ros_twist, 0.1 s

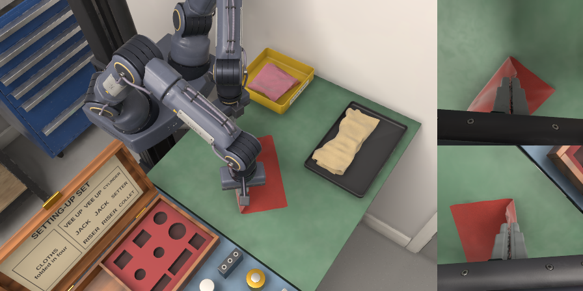R 554 -186 116, -7 0 -100, -71 -71 5, 2. L 386 -17 117, -3 -3 -100, 24 97 -3, 2. Camera 889 -548 1091, -41 38 -83, 78 62 -10

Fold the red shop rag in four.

right_twist: {linear: {x: 0.119, y: 0.114, z: -0.080}, angular: {x: -0.18, y: 0.18, z: 0.00}}
right_gripper: {position: 0.000}
left_twist: {linear: {x: 0.114, y: 0.116, z: -0.079}, angular: {x: -0.17, y: 0.17, z: 0.00}}
left_gripper: {position: 0.000}
